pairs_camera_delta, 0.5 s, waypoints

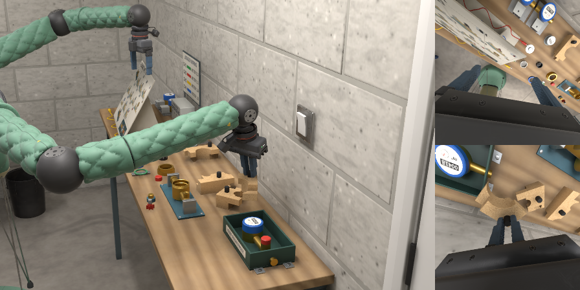R 96 78 1556, 13 83 54, -81 -22 55, 15. L -303 -303 2107, 0 94 35, 60 28 -74, 110. Camera 764, 0 -94 -35

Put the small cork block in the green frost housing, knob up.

R: position x=+23 y=+36 z=-82 rotation rx=-0.6 ry=-19.3 rz=-7.6 grip=-15 | L: position x=-1 y=+0 z=+1
